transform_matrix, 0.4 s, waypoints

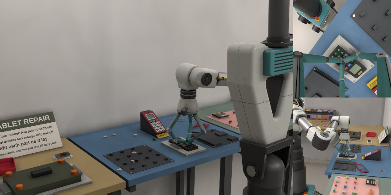R 427 -96 4, 0 0 -100, 99 11 0, 9, tips 0 -10 167, 10 6 167, -9 5 168. Base. Camera -651 942 608, 76 -59 -26, -62 -79 -1
matrix: -0.108 0.994 0.005 0.427 0.994 0.108 -0.002 -0.096 -0.002 0.005 -1.000 0.004; gripper: 0.009; thumb: 0.000 -0.010 0.167; index: 0.010 0.006 0.167; middle: -0.009 0.005 0.168
base: 0.000 0.000 0.000

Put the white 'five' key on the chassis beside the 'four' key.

matrix: 0.055 0.998 0.003 0.430 0.998 -0.055 -0.001 -0.096 0.000 0.003 -1.000 0.000; gripper: 0.005; thumb: 0.000 -0.009 0.166; index: 0.008 0.005 0.166; middle: -0.007 0.004 0.166
